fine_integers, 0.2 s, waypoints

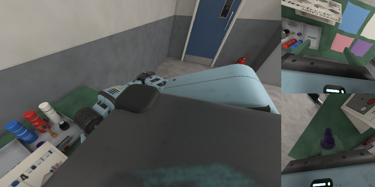R 305 -179 139, 1 0 -100, 59 80 0, 37. L 525 273 464, 0 0 -100, 0 100 0, 110. Base. Head -63 41. Camera 57 -75 645, 34 -67 -66, -89 -45 0
30501,-17911,13851,9820,29771,39,3700,52462,27343,46379,-6,-31394,-42,11000,0,0,0,-10987,7223

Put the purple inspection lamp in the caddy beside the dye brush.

34252,-19936,15754,9847,29760,30,22,52489,27340,46338,-4,-31388,-43,11000,-2,1,-2,-10966,7231
